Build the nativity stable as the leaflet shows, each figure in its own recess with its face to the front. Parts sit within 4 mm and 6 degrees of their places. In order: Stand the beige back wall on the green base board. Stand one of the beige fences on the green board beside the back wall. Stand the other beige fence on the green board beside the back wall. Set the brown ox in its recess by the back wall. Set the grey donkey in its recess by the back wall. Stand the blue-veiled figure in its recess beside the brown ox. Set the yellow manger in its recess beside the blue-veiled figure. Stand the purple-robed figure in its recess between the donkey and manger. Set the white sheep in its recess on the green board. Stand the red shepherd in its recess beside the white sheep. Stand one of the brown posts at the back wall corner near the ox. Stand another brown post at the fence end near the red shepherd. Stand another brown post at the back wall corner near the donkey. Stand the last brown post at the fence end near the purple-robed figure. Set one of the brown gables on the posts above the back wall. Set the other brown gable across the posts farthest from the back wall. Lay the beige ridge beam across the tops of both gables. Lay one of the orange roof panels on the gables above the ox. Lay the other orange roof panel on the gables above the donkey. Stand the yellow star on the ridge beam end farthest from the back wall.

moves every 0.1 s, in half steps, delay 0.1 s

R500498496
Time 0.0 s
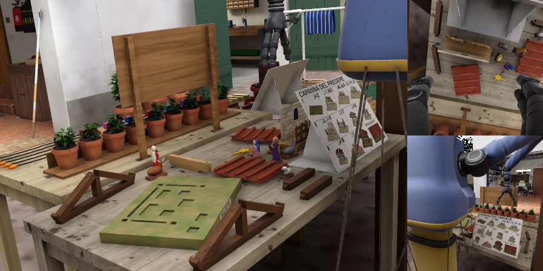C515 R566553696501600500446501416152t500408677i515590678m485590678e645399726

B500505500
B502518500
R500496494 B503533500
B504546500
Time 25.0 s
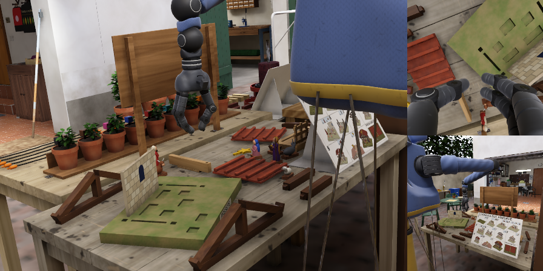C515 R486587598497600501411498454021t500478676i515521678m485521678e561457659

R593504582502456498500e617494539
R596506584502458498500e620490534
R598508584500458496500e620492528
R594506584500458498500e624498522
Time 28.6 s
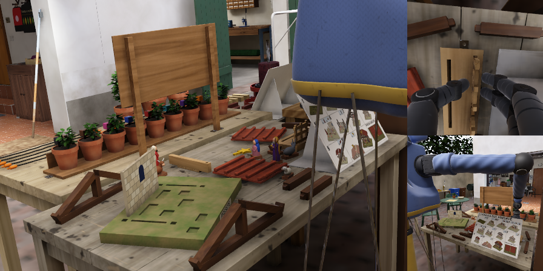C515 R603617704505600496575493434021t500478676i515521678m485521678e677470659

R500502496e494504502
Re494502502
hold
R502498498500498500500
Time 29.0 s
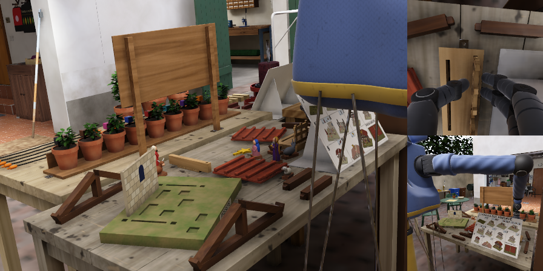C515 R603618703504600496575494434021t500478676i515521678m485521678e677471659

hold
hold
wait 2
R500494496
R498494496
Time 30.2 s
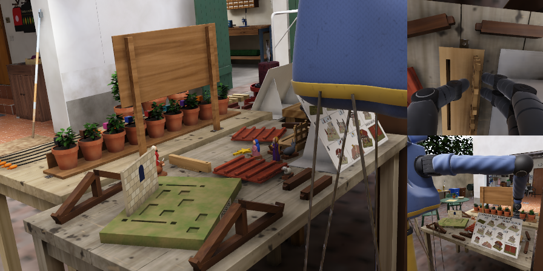C515 R603618703504600496575494434019t500478676i515520678m485520678e677472659

Rt500504500i500495500m500495500
Rt500504500m500495500
Rt500504500i500495500m500495500
Rt500504500i500495500m500495500
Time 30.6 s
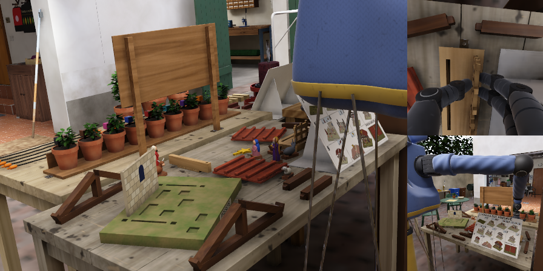C515 R603618703504600496575494434008t500484676i515515678m485514678e677472659

Rt500504500i500495500m500495500
Rt500499500i500498500m500500499
Rt500506498i500496498m500495498
Rt500513494i500491495m500490495
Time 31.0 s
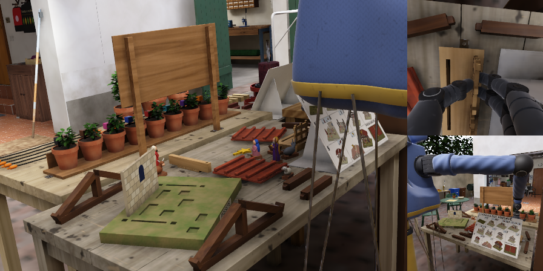C515 R603618703504600496575494434003t500486677i515511679m485511679e677472659

Rt500519491i500487494m500485494
R502490498i500487494
R502478498m500486494
R500468496
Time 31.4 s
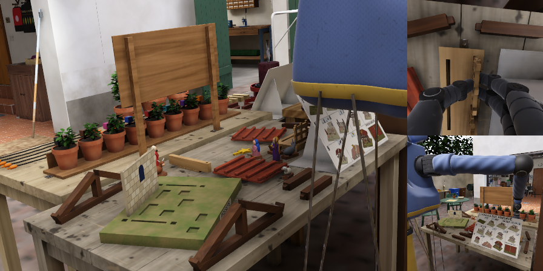C515 R603618703504600496575494434000t500488676i515510677m485509678e677472659

R500462496
R500468498
R500482498
hold
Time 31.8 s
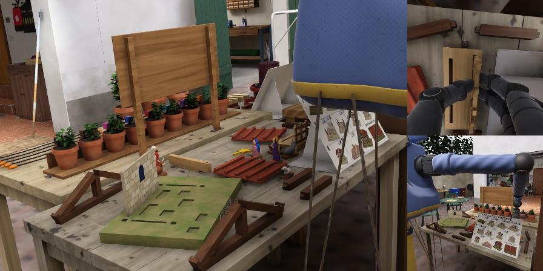C515 R603611703504600496575494434000t500488676i515510677m485509678e680470657

hold
hold
R500466496
R496436492500502500500
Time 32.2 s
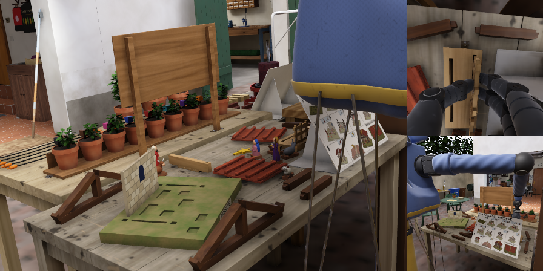C515 R603611703504600496575494434000t500488676i515510677m485509678e680470657

R485420477500504500500
R467420460500508500500e508484497
R446428435500514500500e496482502
R429440416500518500500e482486507
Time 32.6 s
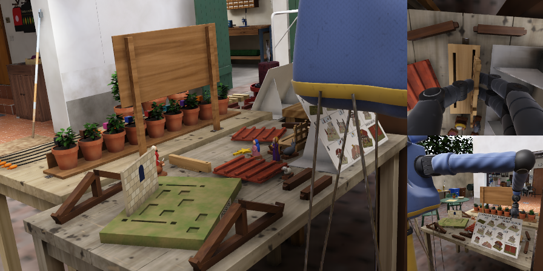C515 R600597699504600496573495432000t500488676i515510677m485509678e684467655

R418458403498518500500e469492514
R413470397498518498500e457494525
R413480395498520498500e442496526
R413488395498520500500e436494526
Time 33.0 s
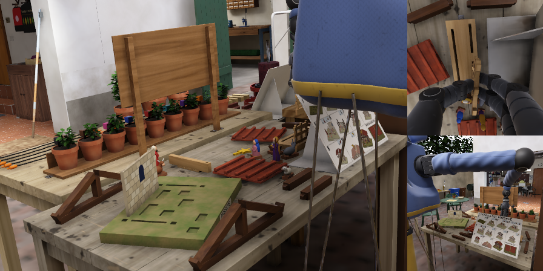C515 R584588681503600497564495423000t500488676i515510677m485509678e679465658

R411494393498518500500
R411498393498518500500
R411502391498518500500
R413504395498518502500
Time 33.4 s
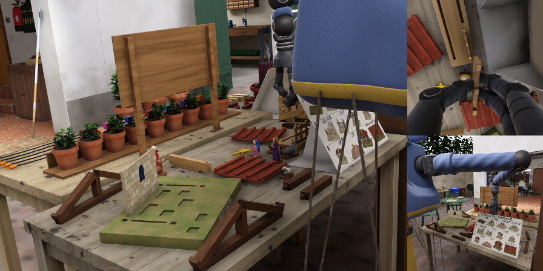C515 R566587660504600497552495415000t500488676i515510677m485509678e663464664

R415506393498518502500
R413506395498518502500
R413508393498516500500e381500520
R413508395498516500500e375498514
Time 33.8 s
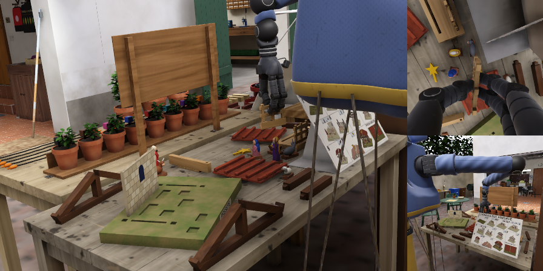C515 R545589636502600496539496408000t500488676i515510677m485509678e635466671

R413508395500516500500e374508508
R415510395500516502500e376520500
R415510397500516502500e375522494
R415510395498516500500e369520486
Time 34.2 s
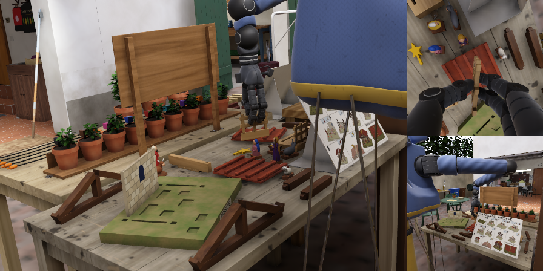C515 R527591614502600497528496404000t500488676i515510677m485509678e606468671

R415512395498516500500e372526480
R415510395500516502500e372524472
R415510397500518502500e373526464
R415512397498518500500e377528458
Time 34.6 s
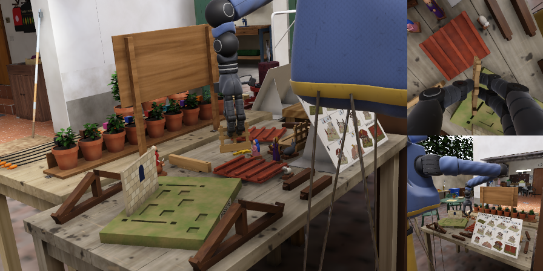C515 R509594593502600497516496401000t500488676i515510677m485509678e576473665

R415512397498516500500e383528453
R415514397500516502500e384532445
R415514395500518502500e386530439
R417514397500518502500
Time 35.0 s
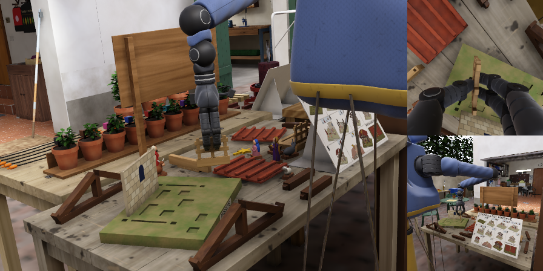C515 R491597572501600496503496400000t500488676i515510677m485509678e549479653

R415514397500518502500
R415512397500518502500
R415514395500518500500e405526420
R415514397500520502500e408516416
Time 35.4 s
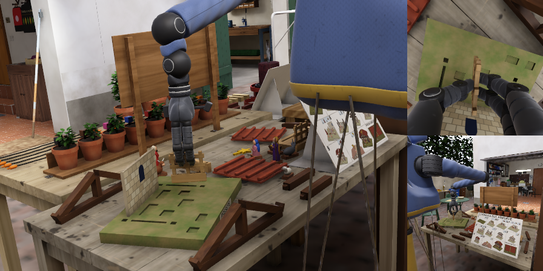C515 R475600553501600496492496400000t500488676i515510677m485509678e532484641

R420514401500520502500e410490413
R426514408500518502500e421488417
R437514424500514502500e439506428
R450518439498512502500e458522443
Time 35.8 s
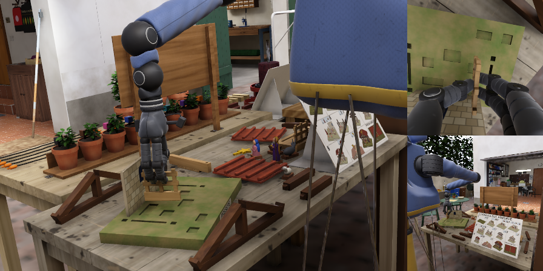C515 R457604533500600496478496403000t500488676i515510677m485509678e512484621

R470524462498508502500
R487526481
R498518494
hold
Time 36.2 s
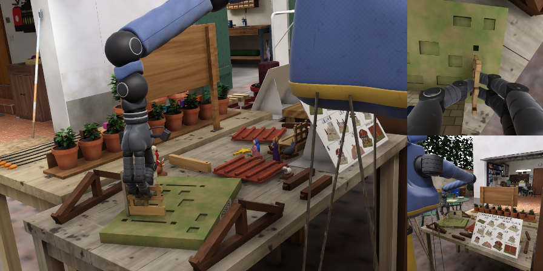C515 R450609524500600496472496404000t500488676i515510677m485509678e506488612

hold
hold
hold
hold
R500500498
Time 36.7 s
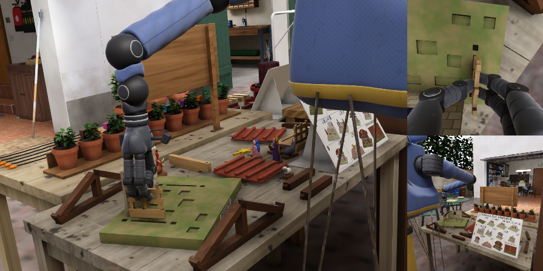C515 R450610524499600495472495404000t500488676i515510677m485509678e506489612

hold
R502500498
hold
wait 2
R500500498500502498500
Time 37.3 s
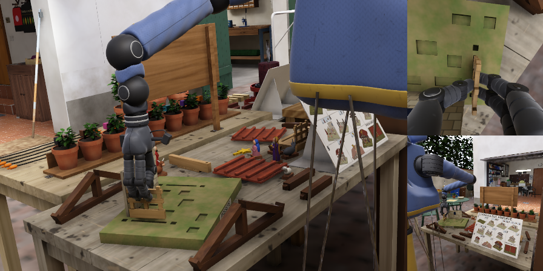C515 R450610524499600495472495404000t500488676i515510677m485509678e506489612

R500504498
R500504498500500496500
R500504498500500496500
R500506498
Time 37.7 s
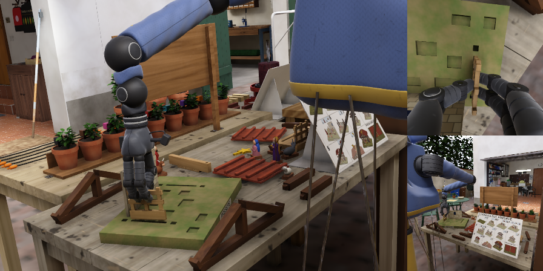C515 R450611524501600495471496404000t500488676i515510677m485509678e506489612

R500508498500500498500
R498506498
R496504498
R498502500500500502500
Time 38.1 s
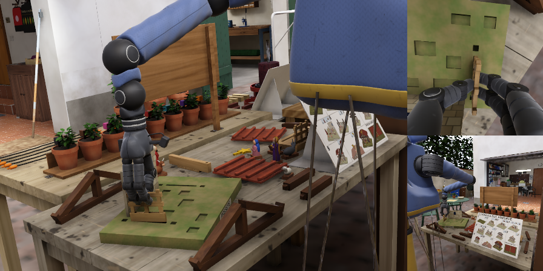C515 R449613524503600495471496404000t500488676i515510677m485509678e505491611

R500500498
R502500498502500504500
R504504496502500506500
R506508496502500506500
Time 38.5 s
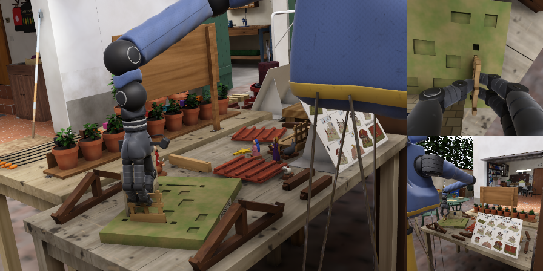C515 R449614524500600496471496404000t500488676i515510677m485509678e506491611

R506512496502500504500
R504512498
R502510498500500502500
R500506498
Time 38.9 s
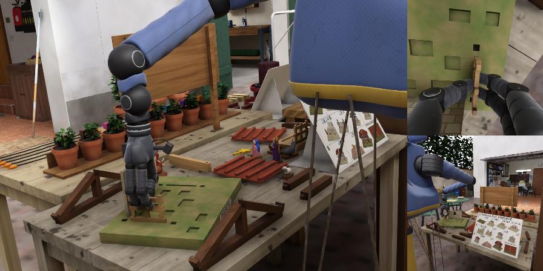C515 R450616524498600496471496404000t500488676i515510677m485509678e506493611

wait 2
Rt500513494i500491497m500489495
Rt500504498i500497499m500496498
Rt500499500i500501500m500501500
Rt500498500i500502500m500502500
Rt500497500i500503500m500503500
Rt500496500i500504500m500504500
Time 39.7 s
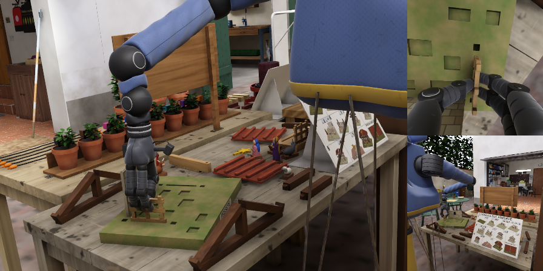C515 R450617524498600496471496404003t500486676i515512677m485511678e507493612

Rt500492500i500509500m500510500
Rt500494500
Rm500506500
hold
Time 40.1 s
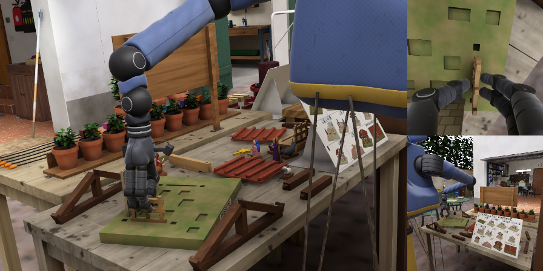C515 R450617524498600496471496404019t500478676i515520677m485520678e507493612

R502494498
R502474498
R502450502
R511432513500498500500e508452524
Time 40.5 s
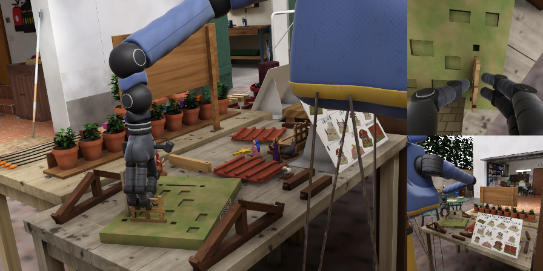C515 R450612524497600496471496404021t500478676i515521677m485521678e507490613

R526428528500496498500
R547442553500492498500
R567462576500488498500
R580476593500486498500
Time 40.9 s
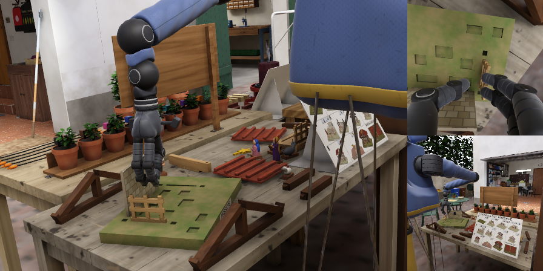C515 R459600535498600496477496403021t500478676i515521677m485521678e515481625

R587486601500484498500e590474592
R591492604502482498500e598474592
R589494603502480498500e602476586
R589498601500476498500e607482579
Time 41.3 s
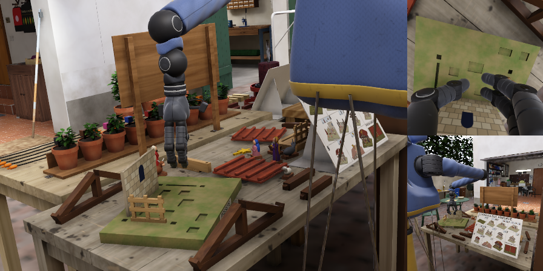C515 R475598554498600496488496401021t500478676i515521677m485521678e529477639

R587498601500472498500e615482577
R587500603502472498500e617486569
R587502601502472498500e618482563
R589502601500474498500e626486556
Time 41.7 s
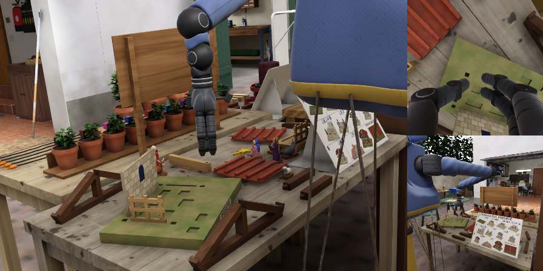C515 R494598576499600496507496400021t500478676i515521677m485521678e553473655

R589500601500476498500e632486552
R587500603502478498500e633486546
R589502603502478500500e635486536
R587500603500478500500e640480531
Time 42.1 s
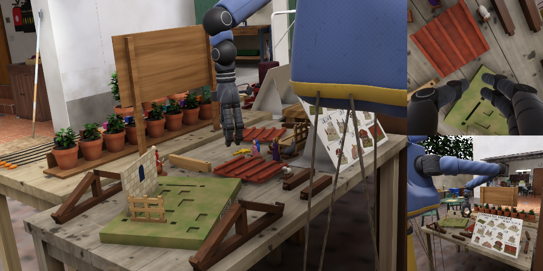C515 R513599598501600496525496403021t500478676i515521677m485521678e580470666

R589502601500478498500
R587498601502478498500
R589500601502476498500e633492510
R589500603500474500500e630490502
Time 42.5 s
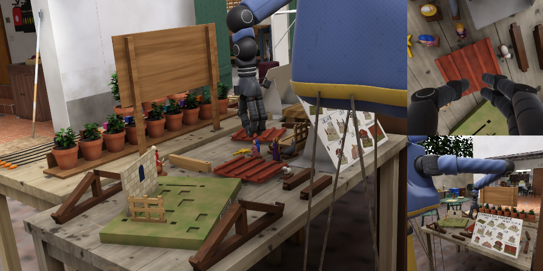C515 R531600620502600495541495409021t500478676i515521677m485521678e609466671

R587500603500472500500e622488494
R587500603502472500500
R589498601502472498500
R587496601502476498500e605492483
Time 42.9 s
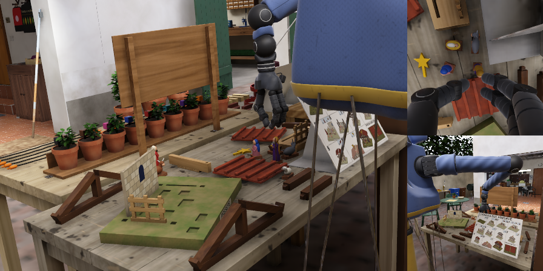C515 R550600642503600495558494419021t500478676i515521677m485521678e636464670

R589498601500480498500e597492480
R587498601502482498500e587496478
R584500597502484500500e585516475
R574500586502488500500e575524477
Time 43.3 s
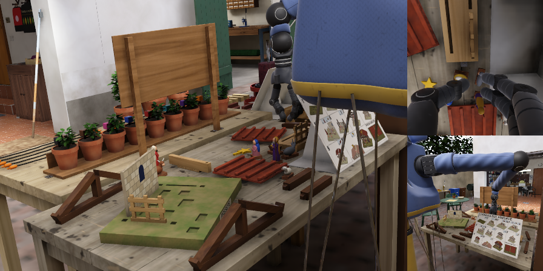C515 R570601666504600495571493430021t500478676i515521677m485521678e662464665

R563504572502490498500
R543512549502494498500
R526518530502496500500
R513512511
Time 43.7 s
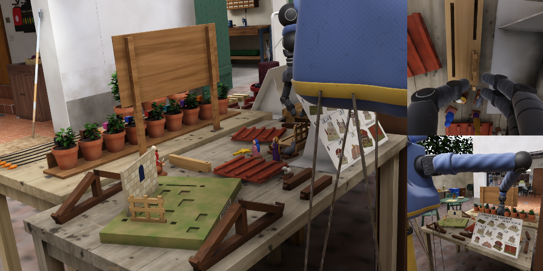C515 R581604678505600495574493433021t500478676i515521677m485521678e670466662

hold
hold
hold
hold
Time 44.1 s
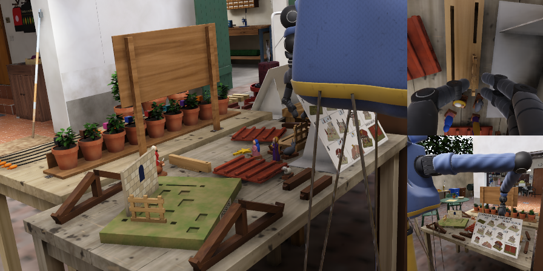C515 R581604678505600495574493433021t500478676i515521677m485521678e670467662

hold
R498496496
hold
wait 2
R502516498
